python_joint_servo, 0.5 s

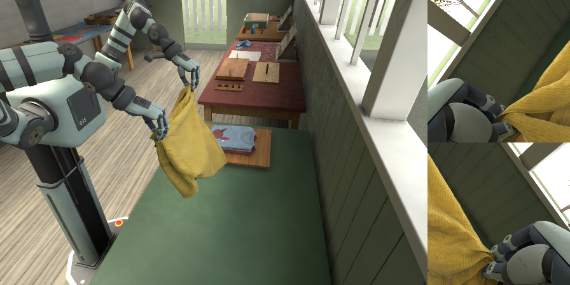R joints 158 41 53 118 56 -10 -23, 483 -169 1224, 11 5 -99, 98 18 12, 1, tips 12 34 105, 18 48 106, 3 46 107, -10 38 103. L joints 152 29 62 111 59 -11 -16, 495 98 1241, 11 -4 -99, -98 18 -12, 0, tips 15 -33 105, 18 -45 106, 3 -41 106, -10 -38 102. Torso joints 786. Base. Camera 765 -716 1610, -19 80 -58, 98 22 -2
right.servo_j([2.761, 0.723, 0.920, 2.062, 0.975, -0.168, -0.403])
right.gripper.move(0.001)
right.move_thumb(0.012, 0.034, 0.105)
right.move_index(0.018, 0.048, 0.106)
right.move_middle(0.003, 0.046, 0.107)
right.move_ring(-0.010, 0.038, 0.103)
left.servo_j([2.661, 0.511, 1.081, 1.933, 1.032, -0.183, -0.281])
left.gripper.move(0.000)
left.move_thumb(0.015, -0.033, 0.105)
left.move_index(0.018, -0.045, 0.106)
left.move_middle(0.003, -0.041, 0.106)
left.move_ring(-0.010, -0.038, 0.102)
torso.move(0.786)
base.move(0.000, 0.000, 0.000)

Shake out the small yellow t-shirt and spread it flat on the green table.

right.servo_j([2.803, 0.640, 0.926, 1.810, 0.897, -0.104, -0.549])
right.gripper.move(0.000)
right.move_thumb(0.018, 0.074, 0.081)
right.move_index(0.016, 0.025, 0.094)
right.move_middle(0.004, 0.030, 0.098)
left.servo_j([2.721, 0.432, 1.049, 1.660, 0.962, -0.122, -0.458])
left.move_thumb(0.018, -0.069, 0.082)
left.move_index(0.015, -0.021, 0.093)
left.move_middle(0.005, -0.029, 0.099)
left.move_ring(-0.010, -0.039, 0.102)
